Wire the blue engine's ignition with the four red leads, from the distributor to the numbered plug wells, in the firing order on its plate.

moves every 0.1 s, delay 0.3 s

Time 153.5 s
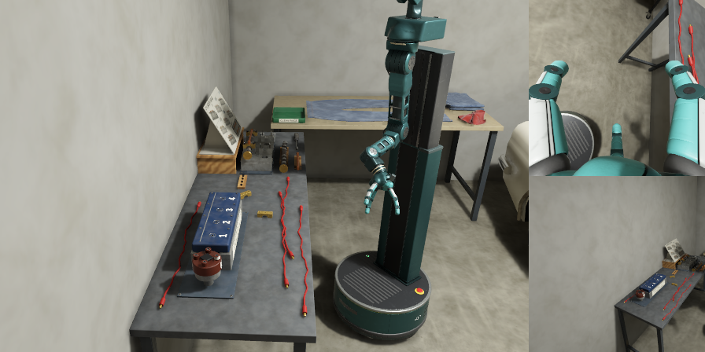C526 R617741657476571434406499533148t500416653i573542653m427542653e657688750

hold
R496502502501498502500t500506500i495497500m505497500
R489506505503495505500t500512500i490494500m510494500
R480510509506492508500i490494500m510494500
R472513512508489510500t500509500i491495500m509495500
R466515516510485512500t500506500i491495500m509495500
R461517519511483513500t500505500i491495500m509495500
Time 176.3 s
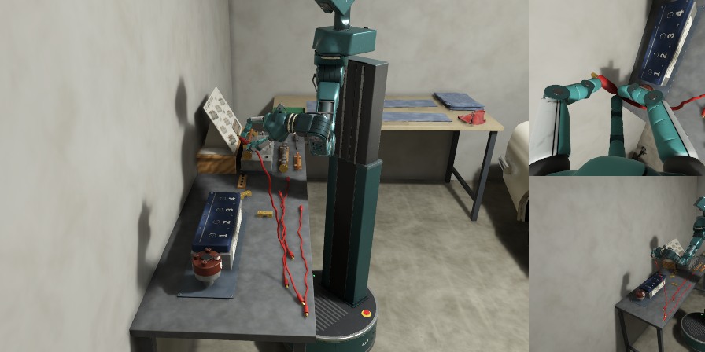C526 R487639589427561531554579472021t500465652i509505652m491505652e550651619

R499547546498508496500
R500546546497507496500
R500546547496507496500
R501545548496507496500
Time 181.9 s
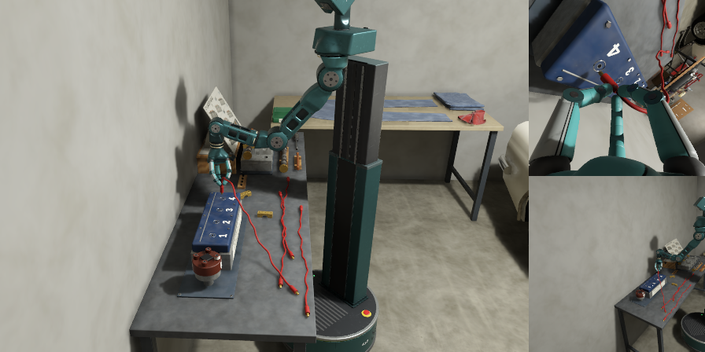C526 R451717675515575436527435429008t500484652i509505652m491505652e512676695

R500504502492501496500
R501505503490501495500
R501505502490500495500
R500506501493500497500
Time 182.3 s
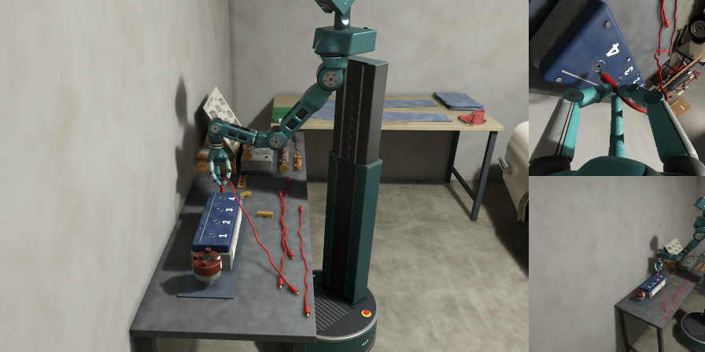C526 R451718675516573433525432432008t500484652i509505652m491505652e511675696

R500507500
R500509500
R501510500
R501508500
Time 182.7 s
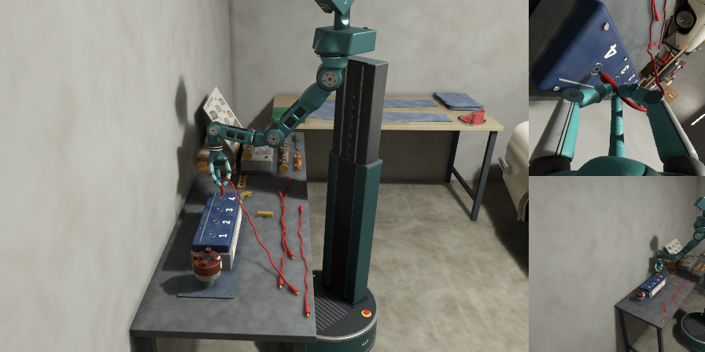C526 R451720675519563425521423440008t500484652i509505652m491505652e509674699

hold
hold
R500501500
hold
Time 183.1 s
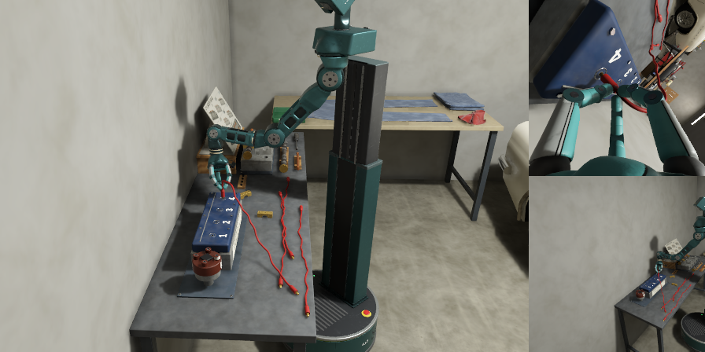C526 R451723675519563425521423440008t500484652i509505652m491505652e510674699

R500500498502500499500
R500501498504501499500
R500505498
R501510499502500500500
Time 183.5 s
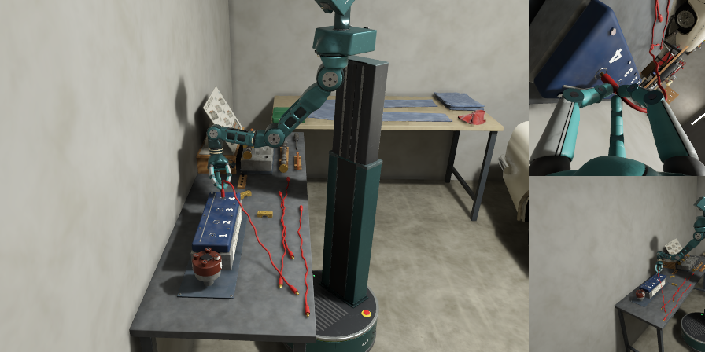C526 R451723675519563425521423440008t500484652i509505652m491505652e510674699

R501513499
R501514499
R501516498i485491492
R501516498m514492492
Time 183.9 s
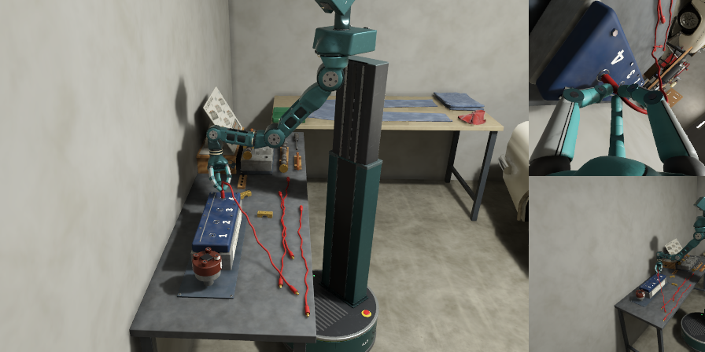C526 R451725675519566427521425437008t500484652i509505652m491505652e509674698

R501516498t500500501m515492492
Rm515491492
R500509498m516491492
R500503498
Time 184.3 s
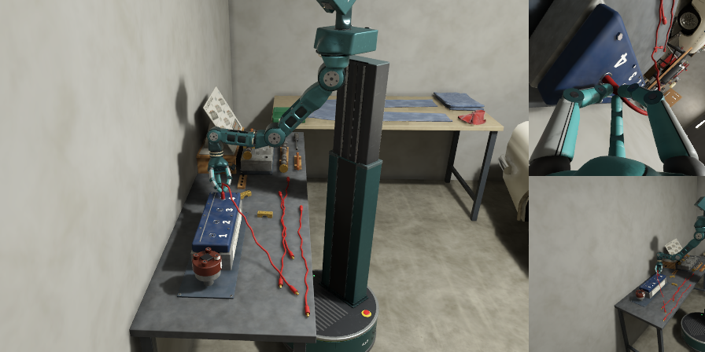C526 R451726675519565427521424438008t500484652i509505652m491505651e509673699

R500499498
R501497499t500501499i484491491m516490491
R501498499i484491491
Rt500500499
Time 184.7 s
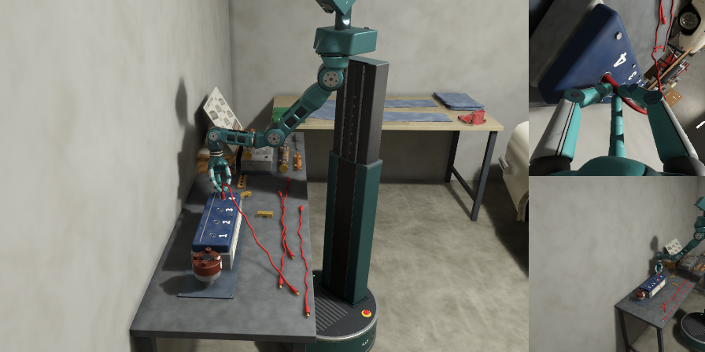C526 R451726675519566427521425437008t500484653i509505653m491505652e509673698

hold
hold
hold
hold
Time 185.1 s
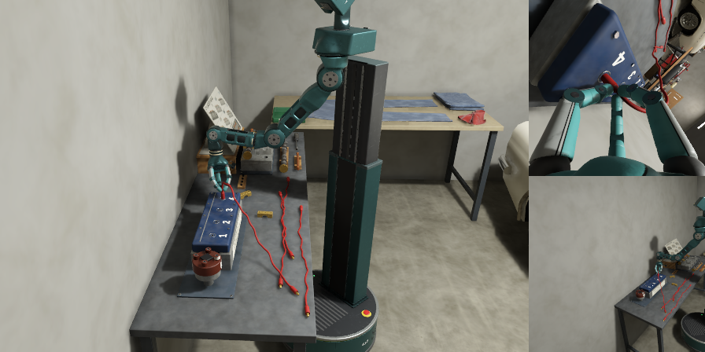C526 R451725675519566428520425437007t500484652i509505653m491505653e510674698

hold
hold
Rt500483500i508505499m492505499
hold
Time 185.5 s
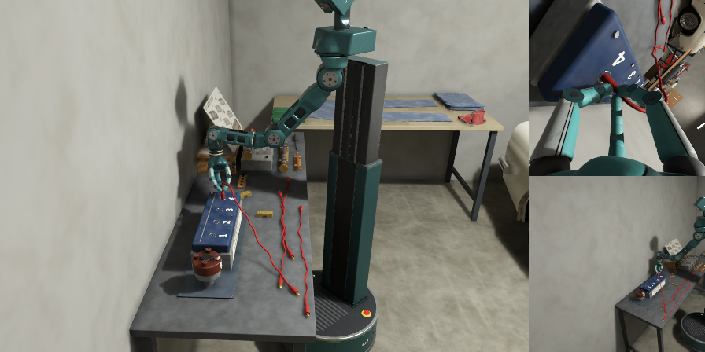C526 R451725675519566428520425437008t500484652i509505653m491505653e510674698

Rt500486500m492505500
R500499499
hold
hold
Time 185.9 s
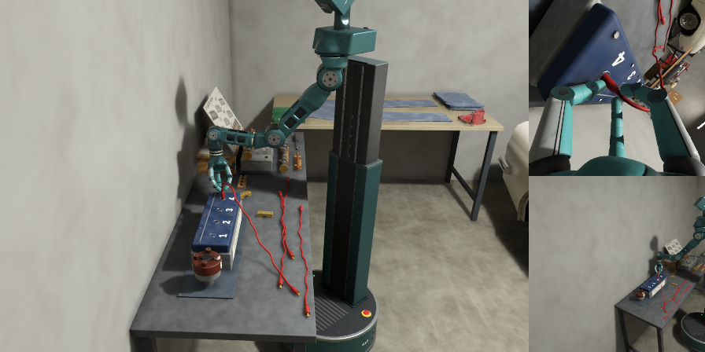C526 R451725675519566428520425437028t500468652i515509652m485509652e510674698

hold
hold
hold
hold
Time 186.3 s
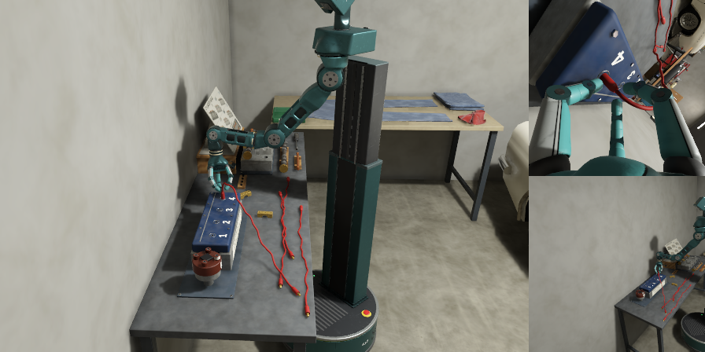C526 R451725675519566428520425437031t500467652i517510652m483510652e510674698

R497495509500501499500
R492489518499502499500
R485481526498506498500
R480475529498510497500
R474470528497515495500
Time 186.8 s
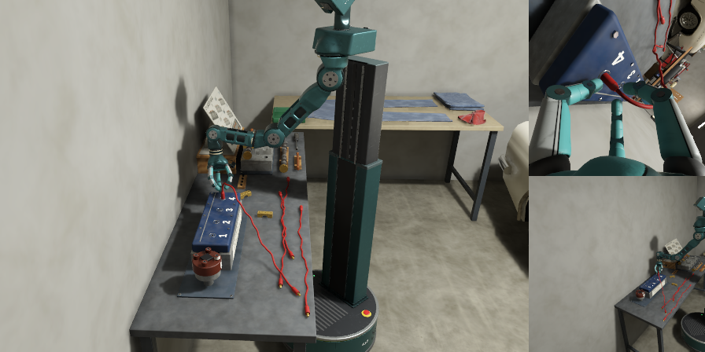C526 R451724677519566427519425437031t500467652i517510652m483510652e509673699

R472467525496518494500
R470465522495520494500
R471465521495520494500
R471466520496520494500
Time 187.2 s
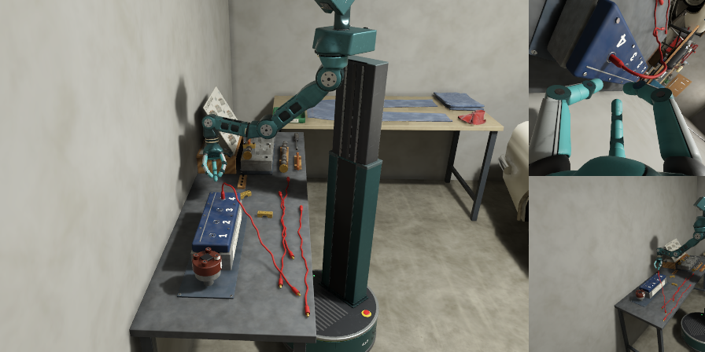C526 R442713688510562422505422438031t500467652i517510652m483510652e503666706

R473468519496519495500
R477471515497516496500
R481476512497513496500
R485482509498510497500
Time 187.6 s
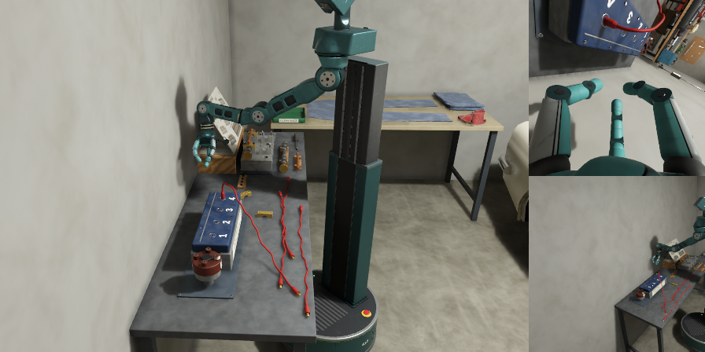C526 R430699697492557418482418445031t500467652i517510652m483510652e495653714

R489488506499508499500
R495494503
hold
hold
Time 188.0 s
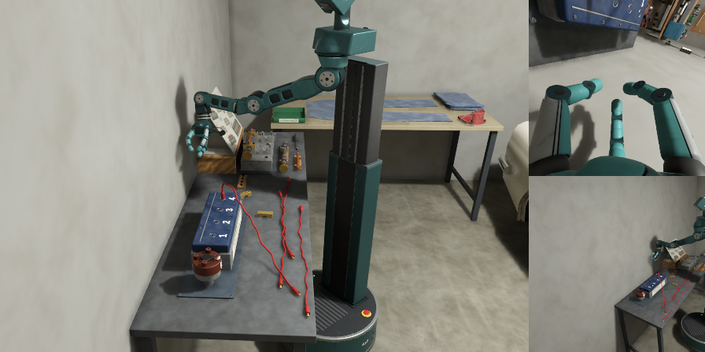C526 R422690702480554418469417453031t500467652i517510652m483510652e490643718

R500500500
hold
hold
hold
B499500505
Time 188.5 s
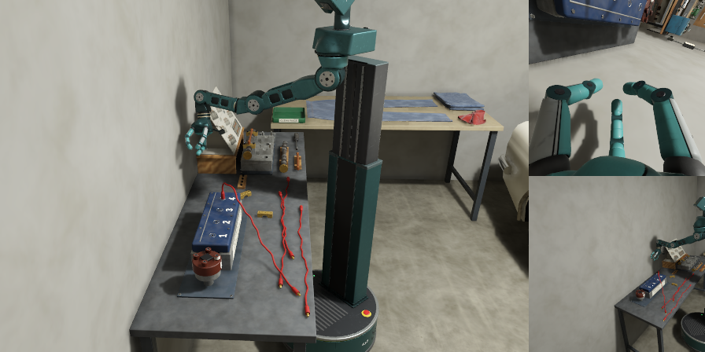C526 R421689703478554419468417454031t500467652i517510652m483510652e490642719

B497500515
B494500528
R501500499 B492500539
B490500550
R501499498 B489499559
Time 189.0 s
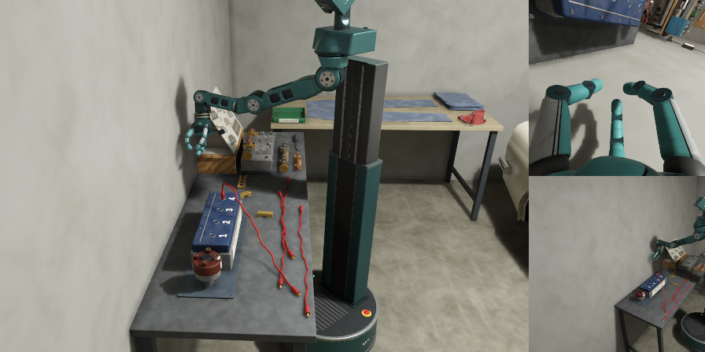C526 R422689701479554418469417453031t500467652i517510652m483510652e491642718

B487499567
B486499573
R501500500500500499500 B484499579
R501500500 B483499584
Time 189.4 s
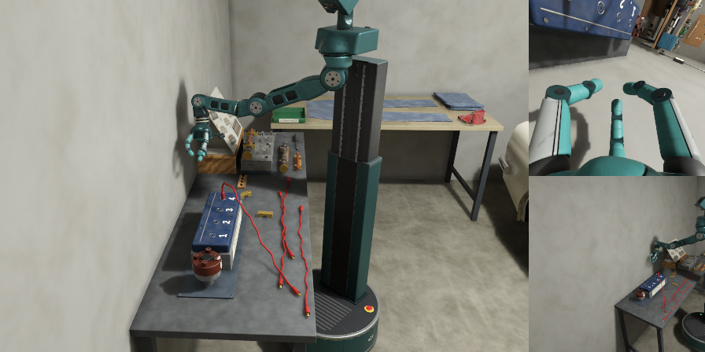C526 R426689683490554416475417450031t500467652i517510652m483510652e492642709

B483498587
B483498588
B483498586
B483498583
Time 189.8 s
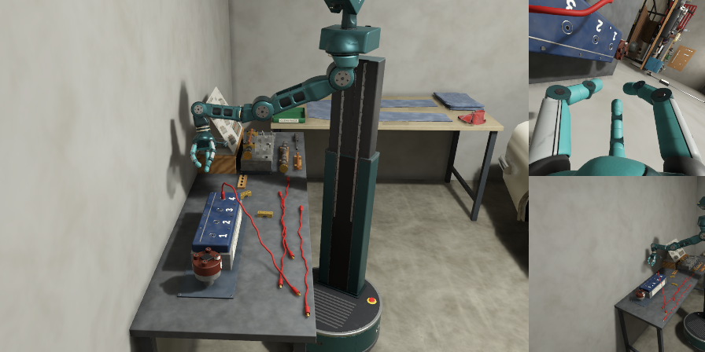C526 R439689655509554416486417445031t500467652i517510652m483510652e498642694

B484499579
B485499573
B487499566
B489499558
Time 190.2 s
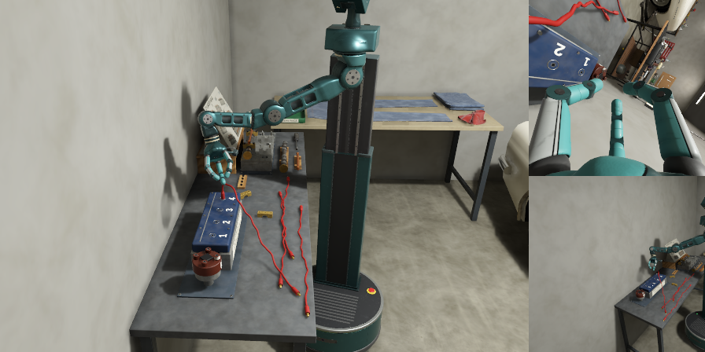C526 R460689627528554421499417444031t500467652i517510652m483510652e507642680

R499500500 B490499548
B492499536
B495499525
R499500501 B497500514
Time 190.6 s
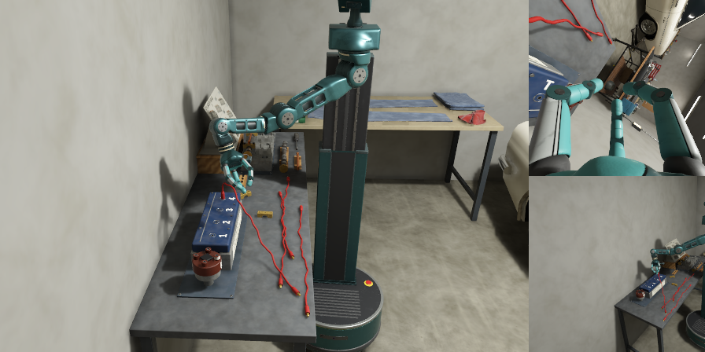C526 R481689610543554428510417445031t500467652i517510652m483510652e518642670

R498500501 B501500504
B508500496
B518499490
B529499484
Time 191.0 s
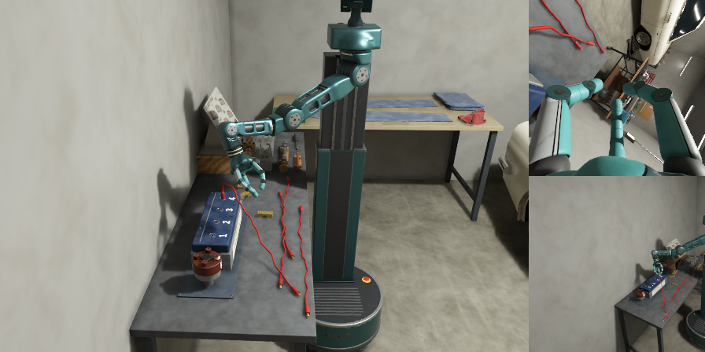C526 R491689604549554431515417446031t500467652i517510652m483510652e522642667

B539499480
B549499477
R500502497 B556498472
B562498469
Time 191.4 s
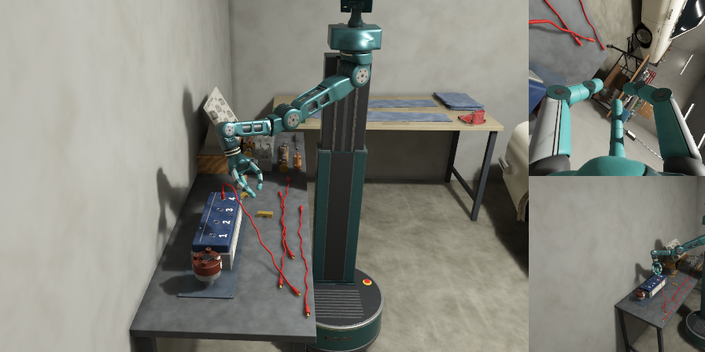C526 R487688601547554430513417446031t500467652i517510652m483510652e520641662

B567498467
B571498465
B572497463
B573497462
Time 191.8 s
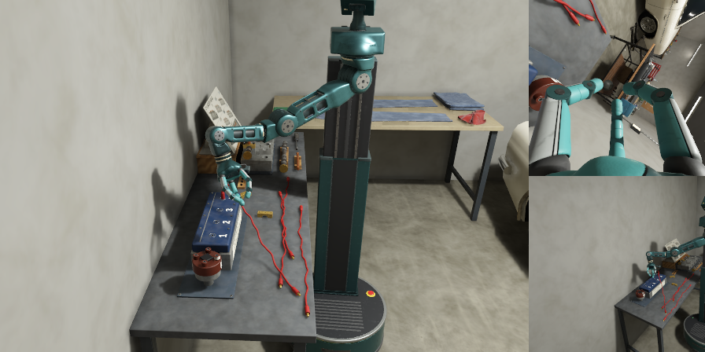C526 R475689585541554426508417444031t500467652i517510652m483510652e512641641

B571497465
B568498467
B564498469
B558498471
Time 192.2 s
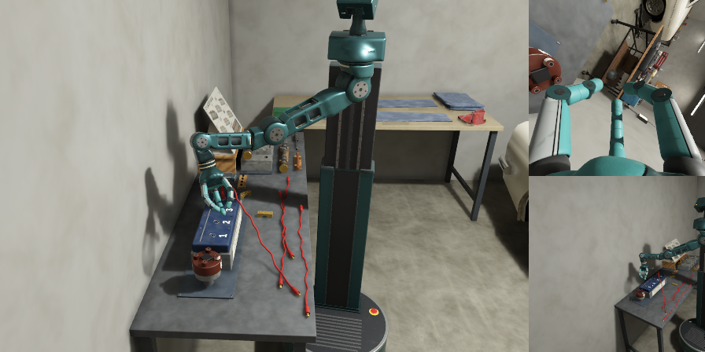C526 R460689570534554423503417444031t500467652i517510652m483510652e504641625

B551498474
B542499480
B532499485
R501499502 B522499489
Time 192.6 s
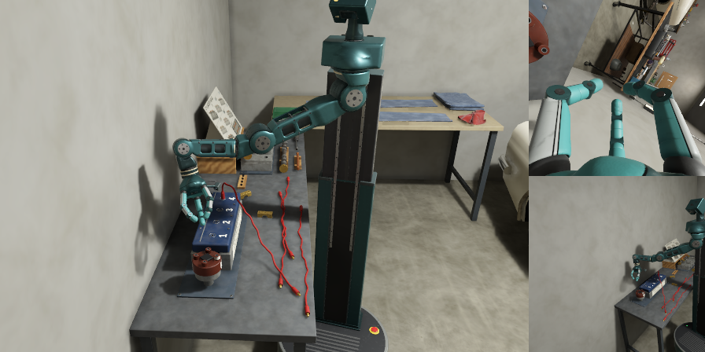C526 R443689555526554420497418444031t500467652i517510652m483510652e491641604

B512499494
R502498502
hold
hold
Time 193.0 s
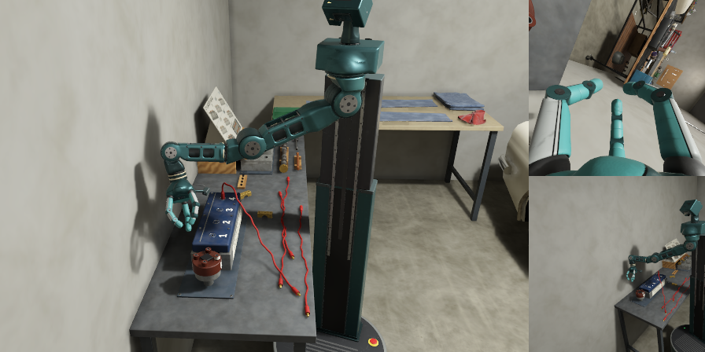C526 R435689549522554419495418444031t500467652i517510652m483510652e487641598

hold
hold
hold
hold
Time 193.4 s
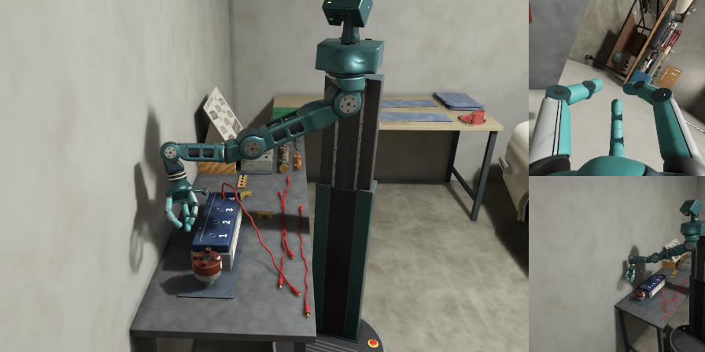C526 R436688549522554419495417444031t500467652i517510652m483510652e487641597

hold
R501500500 B500500500
R503505498500504497500
R505512496499508494500
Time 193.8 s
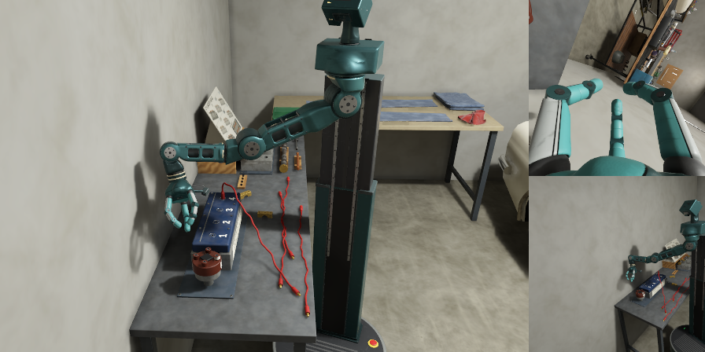C526 R435689549522554419495417444031t500467652i517510652m483510652e486641597

R508519494499513491500
R511523493499516489500
R514526493499519487500
R516527493498521485500
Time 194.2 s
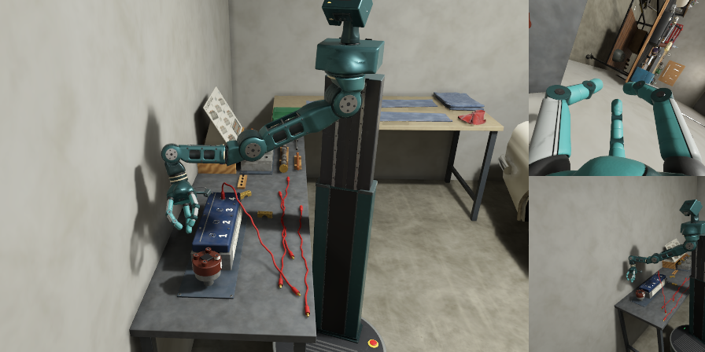C526 R436691548520553417489417445031t500467652i517510652m483510652e488644597

R518526493499522484500
R519526493499522484500
R521526494500521484500
R523526495500521483500
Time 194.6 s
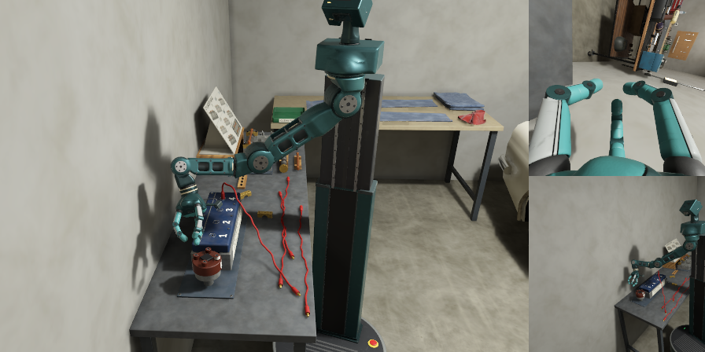C526 R441701545507548413461421453031t500467652i517510652m483510652e495657598

R525524495501520483500
R526523497501520483500
R527520499501520482500
R528518501501520481500
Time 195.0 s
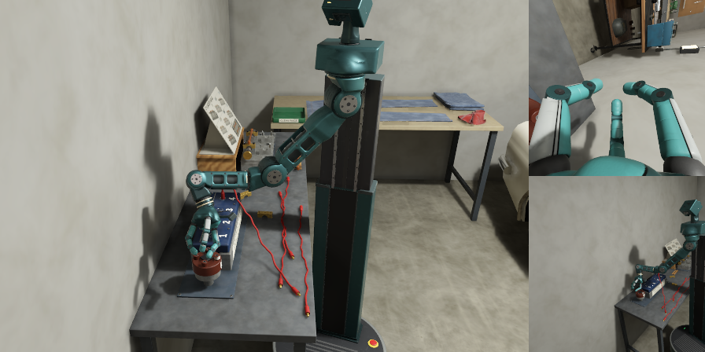C526 R448711542491548412432433471031t500467652i517510652m483510652e506670600

R529515503501519481500
R529514505501518481500
R529514507502518480500
R529516508504517479500
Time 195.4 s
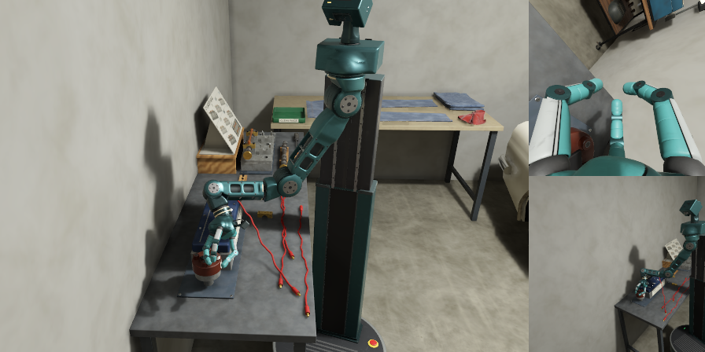C526 R459720541479552417412453493031t500467652i517510652m483510652e520681601

R528519509506516479500
R527522510507515479500
R526525510509514480500
R525526510510513480500
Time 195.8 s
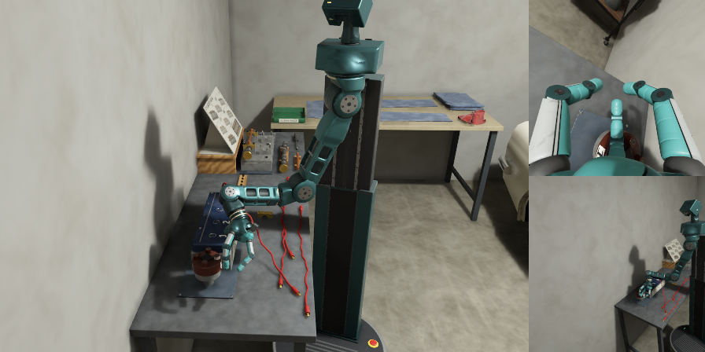C526 R471726543475561425403479516031t500467652i517510652m483510652e533687604

R526524510510513480500
R529521511510514479500
R531517512510514480500
R534515514510513480500
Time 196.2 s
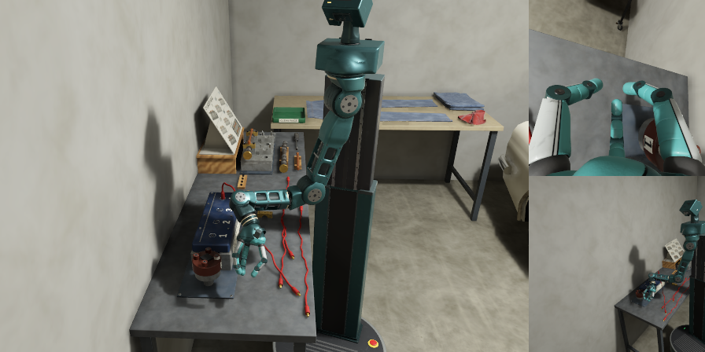C526 R482736547481575437406505534031t500467652i517510652m483510652e541690605

R535513516509513480500
R535513518509514480500
R533513519510513482500
R531514520510512484500
